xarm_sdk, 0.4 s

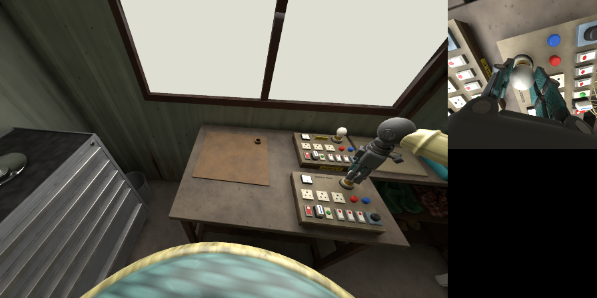R 637 -459 123, 0 0 -100, -88 47 0, 41. Base. Camera 130 13 691, 70 12 -71, 17 -99 0
arm.set_servo_cartesian([637.2, -458.6, 123.1, 179.9, 0.0, -117.8])
arm.set_gripper_position(313)
base.move(0.0, 0.0, 0.0)

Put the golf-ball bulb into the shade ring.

arm.set_servo_cartesian([637.2, -458.4, 122.5, 179.9, 0.0, -126.7])
arm.set_gripper_position(390)
